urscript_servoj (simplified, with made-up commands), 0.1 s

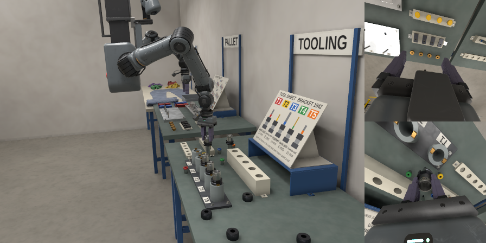R joints -60 139 20 113 -37 4 103, 415 -341 965, 0 0 -100, -73 69 0, 31. L joints -41 129 32 117 -62 18 146, 428 345 1125, 0 0 -100, 0 -100 0, 94. Torso joints 529. Base. Camera 60 -1796 1446, 15 96 -25, 98 -16 -5
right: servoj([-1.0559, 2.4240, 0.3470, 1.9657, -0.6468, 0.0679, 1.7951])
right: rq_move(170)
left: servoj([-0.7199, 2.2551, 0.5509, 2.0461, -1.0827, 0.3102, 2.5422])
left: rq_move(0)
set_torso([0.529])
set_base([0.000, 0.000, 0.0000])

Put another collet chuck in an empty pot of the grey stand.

right: servoj([-0.9271, 2.3889, 0.3496, 2.0336, -0.7276, 0.1171, 1.6535])
right: rq_move(254)
left: servoj([-0.7227, 2.2564, 0.5511, 2.0457, -1.0811, 0.3084, 2.5433])
set_torso([0.530])
set_base([0.000, 0.000, -0.0001])
